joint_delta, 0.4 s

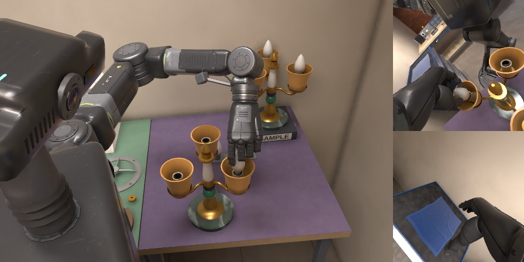R joints 18 108 19 88 107 -90 4, 339 -518 510, 0 0 -100, 100 0 0, 96, tips 15 -12 123, 21 106 124, 4 106 125, -13 107 122, -28 104 102. L joints 94 59 -86 105 129 -85 -72, 352 204 265, 0 0 -100, 50 87 0, 9, tips 7 -29 125, 24 -62 125, 6 -44 72, -10 -42 64, -22 -40 58. Torso joints 378. Base. Camera 91 -308 811, 24 74 -62, 93 -37 -8

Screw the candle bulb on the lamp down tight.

L500499500499500501499494t491497500i507503500m500500500l500500500 B500500500
